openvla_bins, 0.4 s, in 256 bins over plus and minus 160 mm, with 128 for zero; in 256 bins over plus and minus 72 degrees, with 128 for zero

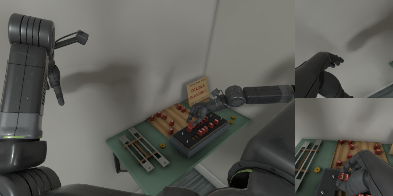R 213 116 860, -47 87 16, -47 -40 79, 5, tips 15 32 125, 17 60 126, 7 44 63, -10 42 56, -22 41 52. L -278 -16 547, 0 83 56, 61 44 -66, 96, tips 15 12 123, 21 -106 124, 4 -106 125, -13 -107 122, -28 -104 102. Base. Camera 704, 0 -83 -56

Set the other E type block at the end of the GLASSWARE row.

136 159 126 126 116 121 0 129 128 128 128 128 128 128 128 127 128 129 127 128 129 127 128 128 128 128 128 128 255 128 128 128 128 128 128 128 128 128 128 128 128 128 128 128 128 128 128
